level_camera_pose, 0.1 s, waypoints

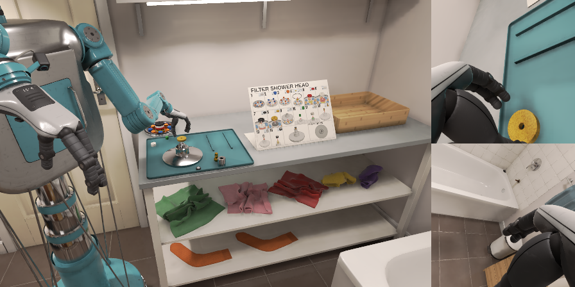R -228 236 363, 0 100 0, 88 0 -48, 96, tips 15 -12 123, 21 106 124, 4 106 125. L -192 616 1291, 0 100 1, -74 1 -68, 58, tips 15 -10 124, 24 -83 125, 7 -83 125. Base. Camera 1465, -1 47 88, 100 3 0
R443559341500600500588500452096t500500500i500500500m500500500 L452654573500600501426501432058t500500500i500500500m500500500 B500500500

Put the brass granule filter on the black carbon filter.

L452661573500600501426501432058i499499500
